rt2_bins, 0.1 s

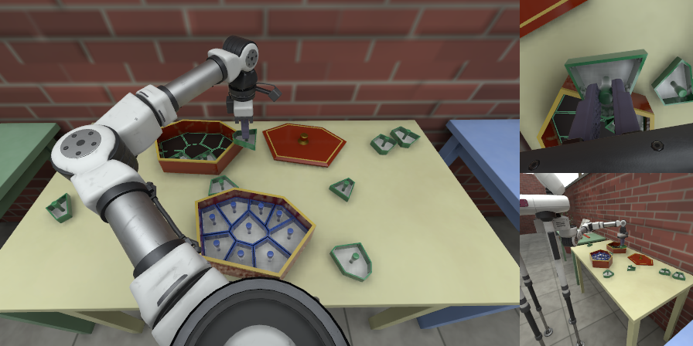R 788 43 131, -1 -1 -100, -100 -5 1, 14. Base. Head 0 50. Camera 247 0 584, 65 0 -76, 0 -100 0

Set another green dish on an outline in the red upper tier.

0 133 146 126 128 129 105 255 128 128 128 128 128
